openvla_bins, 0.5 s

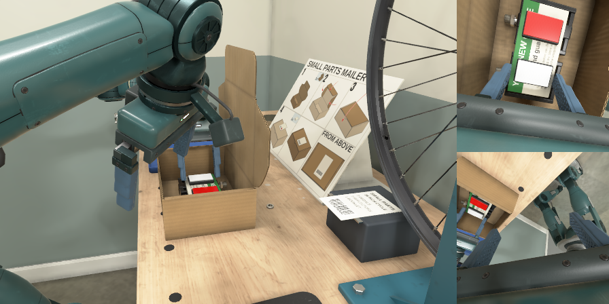R -95 25 452, -25 70 67, -45 53 -72, 110. L -63 49 777, 9 100 -1, -97 8 -21, 66. Base. Camera 373, 0 -93 -36

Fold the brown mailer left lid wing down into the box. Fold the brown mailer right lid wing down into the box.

135 106 131 100 146 124 255 128 128 128 128 128 128 153 128 128 128
